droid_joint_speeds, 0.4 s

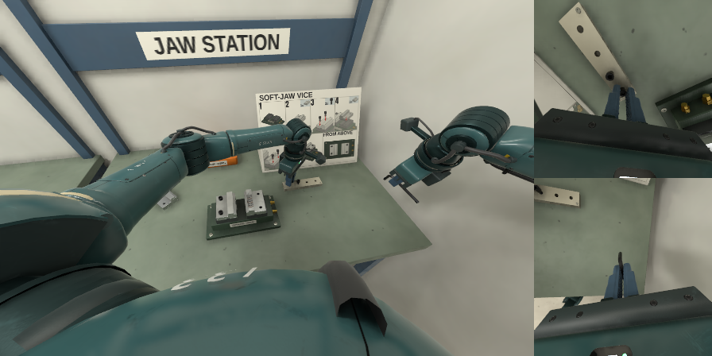R joints 89 46 -88 105 -109 78 11, 530 -185 175, 37 3 -93, 71 -65 26, 5. L joints 72 17 -81 64 -108 86 -58, 558 104 36, 0 1 -100, -97 24 0, 12. Torso joints 392. Base. Head 20 46. Camera 105 28 521, 65 24 -72, 35 -94 0

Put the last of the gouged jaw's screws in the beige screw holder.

[0.00, 0.00, 0.00, 0.00, 0.00, 0.00, 0.00, 1.00, 0.00, 0.00, 0.00, 0.00, 0.00, 0.00, 0.00, 0.78, 0.000, 0.000, 0.000, 0.000, 0.00, 0.00]
